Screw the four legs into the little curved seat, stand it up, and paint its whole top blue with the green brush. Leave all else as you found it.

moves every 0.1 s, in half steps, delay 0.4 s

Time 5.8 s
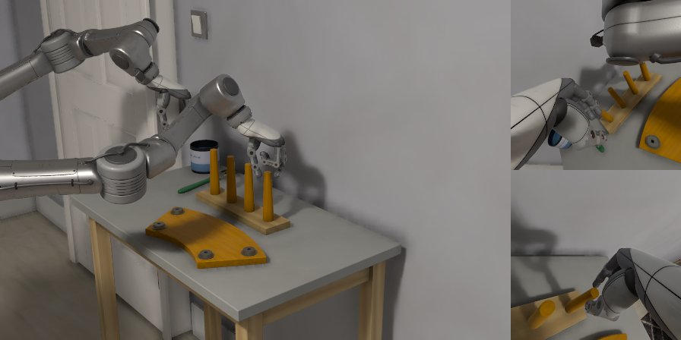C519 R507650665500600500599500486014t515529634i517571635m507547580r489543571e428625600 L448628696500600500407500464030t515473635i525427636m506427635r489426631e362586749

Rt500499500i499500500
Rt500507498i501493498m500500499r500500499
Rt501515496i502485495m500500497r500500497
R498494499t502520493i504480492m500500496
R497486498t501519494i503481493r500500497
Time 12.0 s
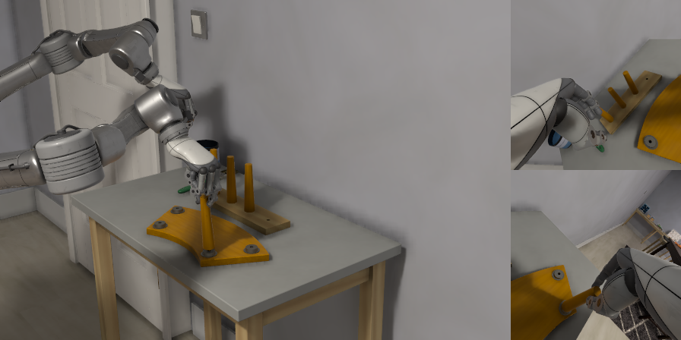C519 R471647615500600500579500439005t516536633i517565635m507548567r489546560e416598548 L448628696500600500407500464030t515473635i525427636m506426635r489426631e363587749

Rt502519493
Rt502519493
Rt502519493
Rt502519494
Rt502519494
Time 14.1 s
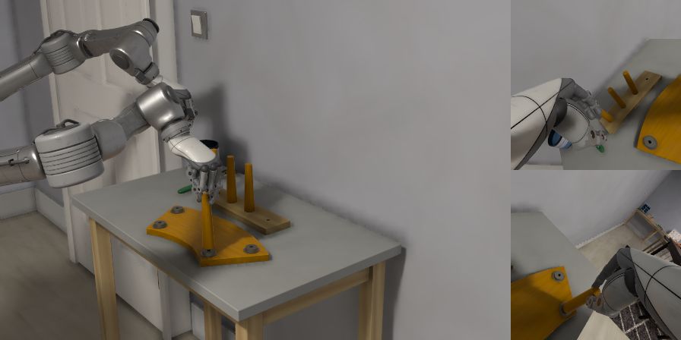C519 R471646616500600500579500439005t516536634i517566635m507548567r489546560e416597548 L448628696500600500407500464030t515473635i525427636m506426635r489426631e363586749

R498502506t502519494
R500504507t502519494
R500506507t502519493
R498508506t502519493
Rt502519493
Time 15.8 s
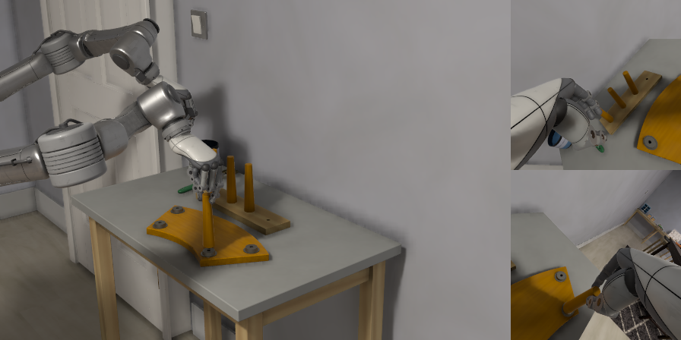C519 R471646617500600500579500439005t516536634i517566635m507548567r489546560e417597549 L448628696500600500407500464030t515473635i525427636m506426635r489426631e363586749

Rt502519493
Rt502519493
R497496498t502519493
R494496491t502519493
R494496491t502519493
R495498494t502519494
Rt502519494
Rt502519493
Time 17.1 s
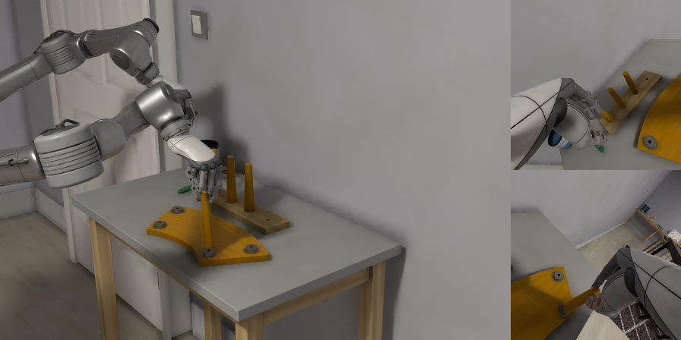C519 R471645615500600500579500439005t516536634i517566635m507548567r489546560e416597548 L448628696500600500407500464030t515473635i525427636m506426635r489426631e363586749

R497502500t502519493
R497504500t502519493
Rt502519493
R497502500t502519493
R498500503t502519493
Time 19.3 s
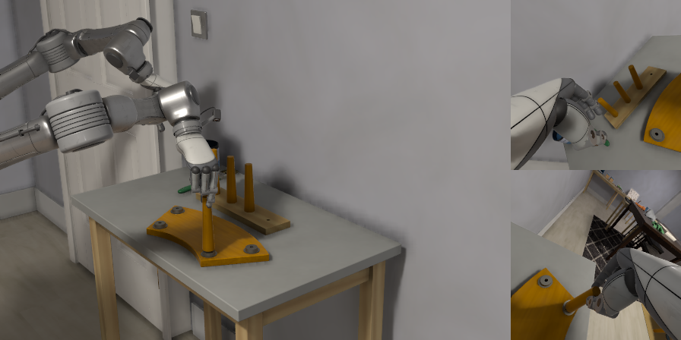C519 R471648617499600501531501405005t516536633i517566635m507548567r489546560e418584566 L442629704500600500407500464030t515473635i525427636m506426635r489426631e356587757

Rt500499500 L432498586
Rt500499500i500500499 L432500586
Rt500499500 L432500586
R497494500t499495500i499504500m500500501r500500501e499498512 L432500586
R497482500i499505500m500500502r500498505e494490515 L432498586
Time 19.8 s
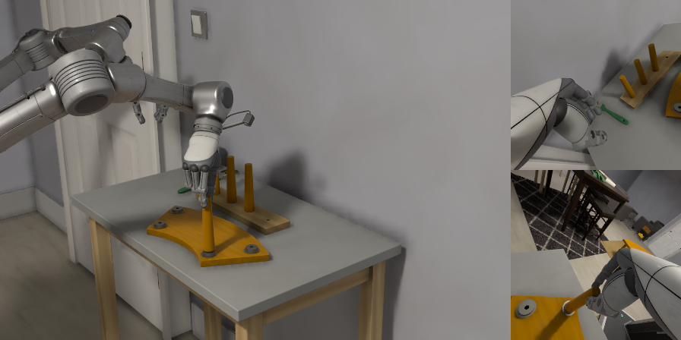C519 R472647617500600499469499405007t516534634i517568636m507548567r489546560e415573587 L425629726501600500407500464030t515473635i525427636m506426635r489426631e335588774

R497468500t499496500i499505500m500498508r500499506e487482520 L432500586
R500454500i500502500m499499509r500499506e483476525 L432500586
R503452510501494498500m499500508r500499506e484476531 L432500586
R509460524501486498500m500501505 L433500585
R514476541500476500500r500499503 L433500585
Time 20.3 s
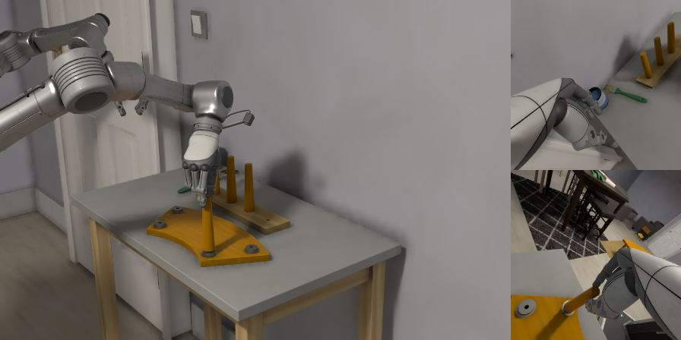C519 R471646618500600499470499405014t515530634i516572635m507548568r489545562e415572588 L408629749500600500407500464030t515473635i525427636m506426635r489426631e310592785

R520492553500470500500m500500502 L433498585
R523502563500464500500 L434498583
R523504565500462500500 L436500582
R525502567501462498500 L445500569
R525504567501462498500 L459498551
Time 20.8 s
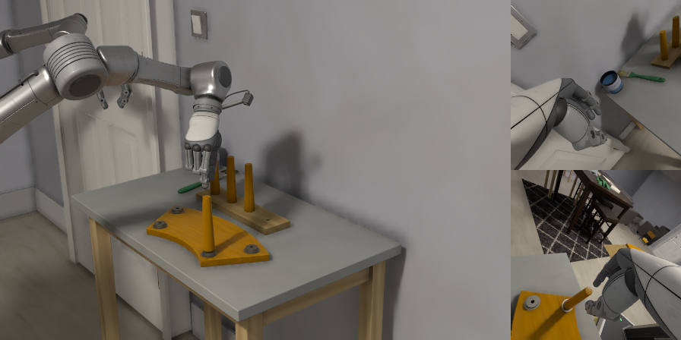C519 R473637623500600500478500402016t515528634i516574635m507547579r489543571e411567594 L391630771500600500407500464030t515473635i525427636m506426635r489426631e285594788

R525504567501460498500 L475498529
R525504567501460498500 L488498513
R525504567501462498500e500524550
R525504567501462498500e499524552
R525504567501462498500
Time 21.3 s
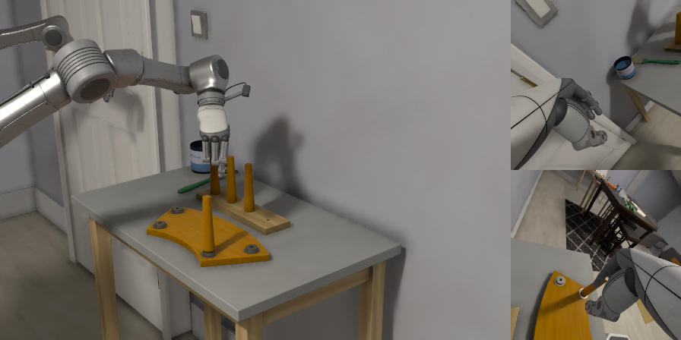C519 R480638642499600499514499401016t515528634i516574635m507547580r489543571e413573608 L376630791500600500407500464030t515473635i525427636m506426635r489426631e266593784

R523502565501460498500
R523504565501460498500
R525502567503462500500
R525504567503462500500
R523504563501464498500
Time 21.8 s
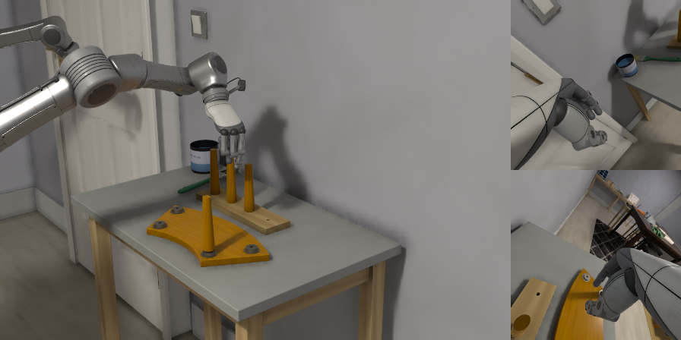C519 R486639658499600499543500410016t515528634i516574635m507547580r489543571e413577617 L375630793500600500407500464030t515473635i525427636m506426635r489426631e266593784

R519502555502468497500
R514500541502476497500
R509500522501484498500
R502500507
hold
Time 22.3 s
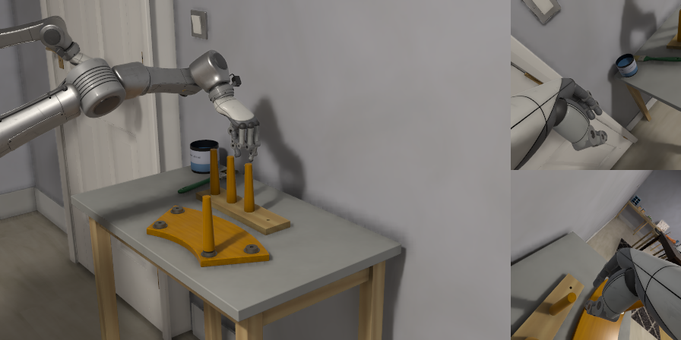C519 R493640675499600499571500429016t515528634i516574635m507547580r489543571e412586628 L375630793500600500407500464030t515473635i525427636m506426635r489426631e266593784

hold
hold
hold
R498498496
R498498493 L499496494
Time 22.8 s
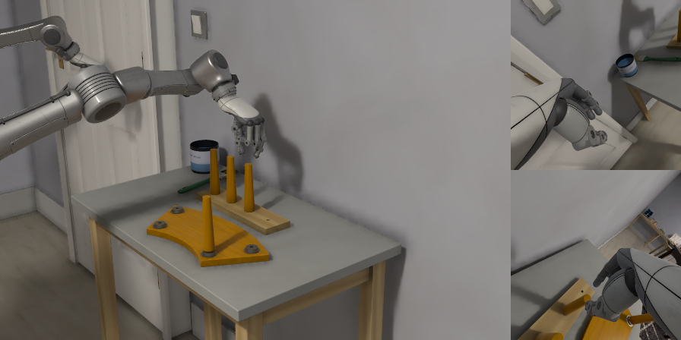C519 R495640681499600499579500438016t515528634i516574635m507547580r489543571e411590632 L375630792500600500407500464030t515473635i525427636m506426635r489426631e266593784

hold
R498498493
L500498497
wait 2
R498504496t500501500i500498500
R496514495t500508499i501492499m500500498r500501498
R496526495503500500500t500500501i500499500m500501500r500501500
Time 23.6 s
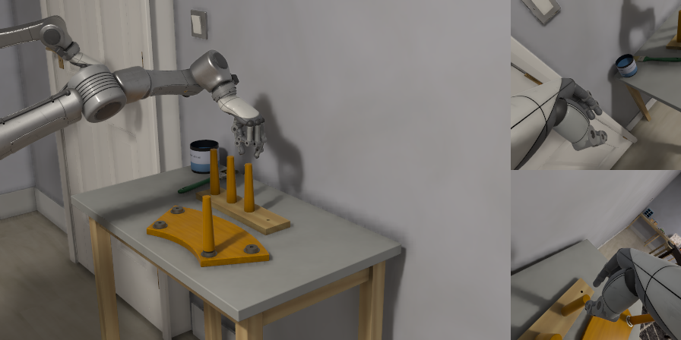C519 R495640681499600499579500438016t515528634i516574635m507547580r489543571e412589631 L375630792500600500407500464030t515473635i525427636m506426635r489426631e266593784

R496534495t500505499i501494499m500500499r500500499
R496536495t499496501i499503501m500500501r500499501
R495536496t500499501i499501501
R495530496t500502501i499499501r500500501
R496522495t501506500i500494500
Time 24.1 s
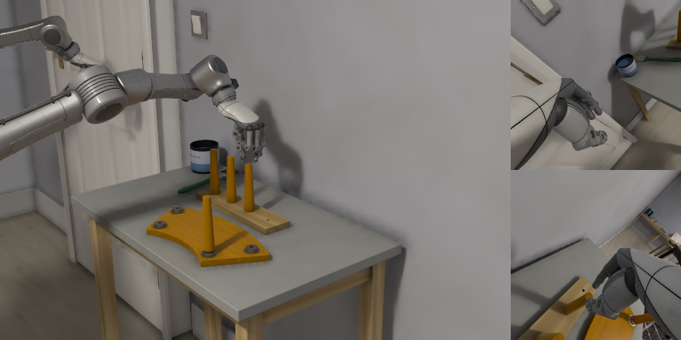C519 R495644681500600500579500438011t515531634i517571635m507547579r489544570e412590630 L375630792500600500407500464030t515473635i525427636m506426635r489426631e266593784

R496510495t501506500i501493500
R498502496501500498500t500501500
Rt501508497i502492497r500500499
Rt502517494i503484494m500500497r500500497
Rt502524492i503479492r500500497
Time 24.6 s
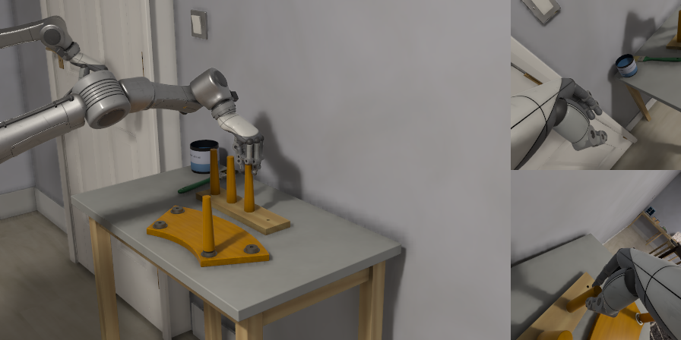C519 R495652680500600500579500438007t516534635i516568636m507547580r489543571e414592628 L375630792500600500407500464030t515473635i525427636m506426635r489426631e266593784

Rt503522492m500500496r500500497
R497494498t502522492m500500497r500500497
R498488496t502522492m500500497r500500497
R498476496t502521493i504479492m500500497r500500497
R498466496t502521493m500500497r500501497
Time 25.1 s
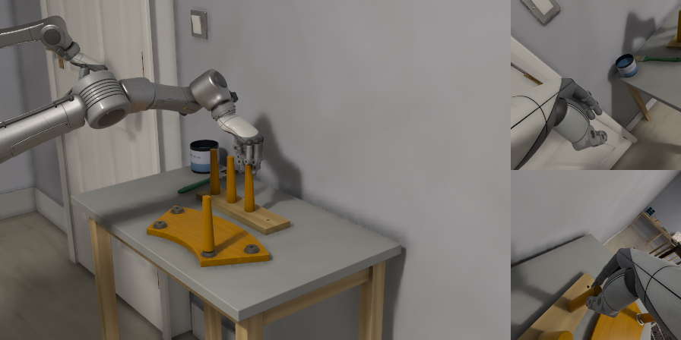C519 R495652680500600501579500438005t516535634i517566635m507547577r489543568e415592627 L375630792500600500407500464030t515473635i525427636m506426635r489426631e266593784

R498456489t502521493m500500497r500501497e490484507
R497450478t502521493m500500497r500501497
R498456453t502521493m500500497r500501498
R499472432t502521493m500501497r500501499
R502486408t502521493r500502499
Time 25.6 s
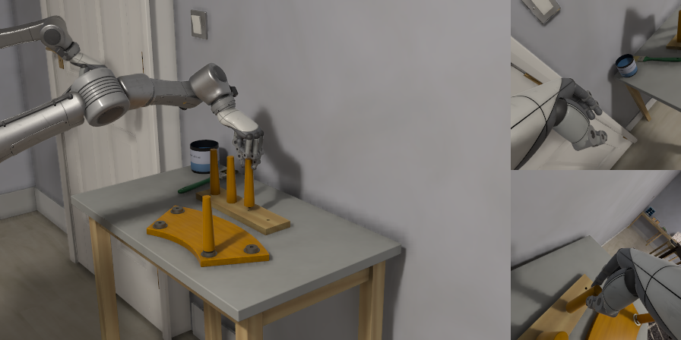C519 R495648680500600501579500439005t516535634i518566636m507547572r489544563e414590627 L375630792500600500407500464030t515473635i525427636m506426635r489426631e266593784

R502494398t502521493
R501498393t503521493e507470408
R501500393t503521493e502474411
R501498393e499480412
R501498393e498486413
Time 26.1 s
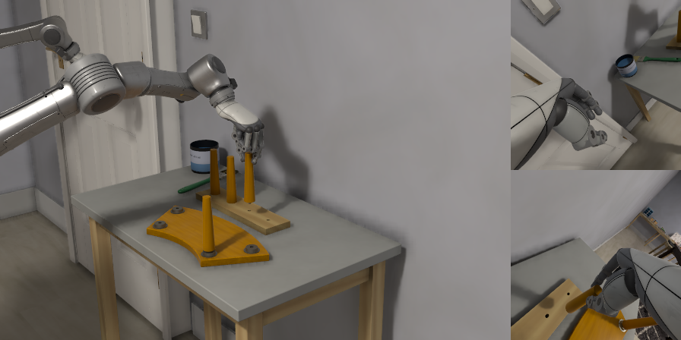C519 R495640665501600501579500439005t516535634i518566636m507548568r489546560e415580614 L375630792500600500407500464030t515473635i525427636m506426635r489426631e266593784

R501500393e496490416
R501502396e493494420
R501506413e494500435
R500514434
R499520462
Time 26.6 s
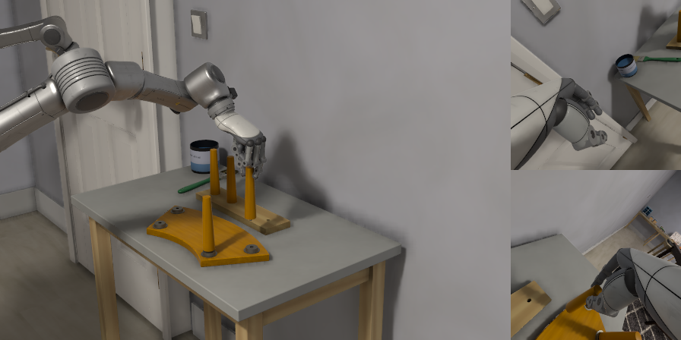C519 R496640635501600501579500439005t516536634i518566636m507548568r489547560e415572584 L375630792500600500407500464030t515473635i525427636m506426635r489426631e266593784

R499526482
R499524494
R498518496
R500508497
hold
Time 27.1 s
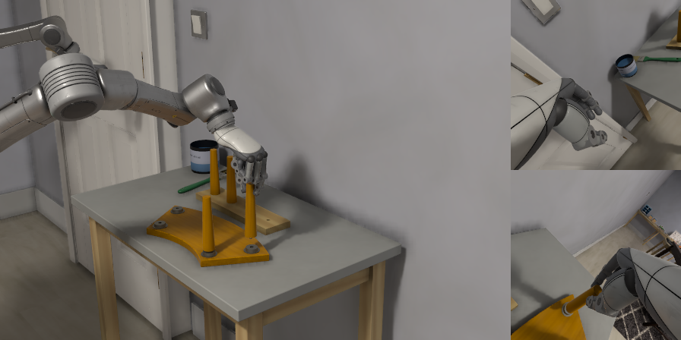C519 R496644621500600501579500439005t516536634i518566636m507548568r489547560e414572573 L375630792500600500407500464030t515473635i525427636m506426635r489426631e266593784

hold
hold
R497498498500498500500
hold
R499498494500500500500
